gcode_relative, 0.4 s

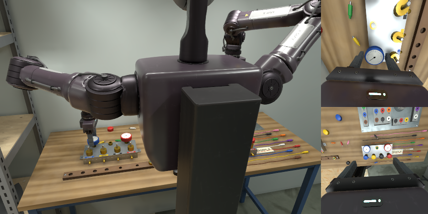R 405 -313 344, 0 0 -100, 0 -100 0, 110. L 474 330 73, 0 0 -100, -99 12 0, 64. Base. Camera -478 201 673, 89 -19 -42, -21 -98 1

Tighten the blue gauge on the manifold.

T2 G91 G1 X0.8 Y-0.4 Z0.3 A0.0 B0.2 C23.9 S64.1
